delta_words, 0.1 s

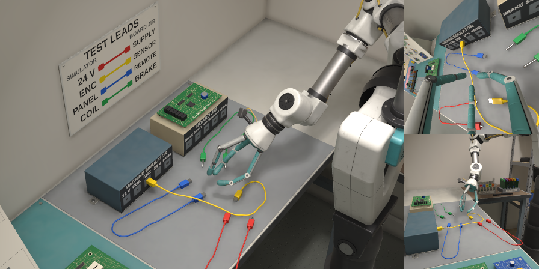R 53 1323 1322, -69 70 -20, 67 72 20, 31, tips 0 -22 199, 19 11 199, -19 11 200. Base. Camera 1407, 1 66 75, 100 -1 0

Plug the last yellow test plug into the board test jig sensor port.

R right 37 down 6 away 5 tipaway 2 ccw 15 tipright 3 open 1t500499500i500500500m500500500 B500500500
